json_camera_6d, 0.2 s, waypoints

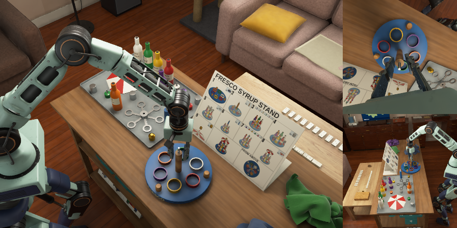R 26 150 1248, 1 65 76, -99 -11 11, 37. Base. Camera 1184, -1 -65 -76
{"arm": {"position": [0.026, 0.150, 1.248], "rotation": [-0.153, 0.751, -0.643, -0.988, -0.110, 0.107], "gripper": 0.037}, "base": [0.000, 0.000, 0.000]}

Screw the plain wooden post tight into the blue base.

{"arm": {"position": [0.027, 0.149, 1.247], "rotation": [0.310, 0.720, -0.621, -0.951, 0.242, -0.195], "gripper": 0.037}, "base": [0.000, 0.000, 0.000]}
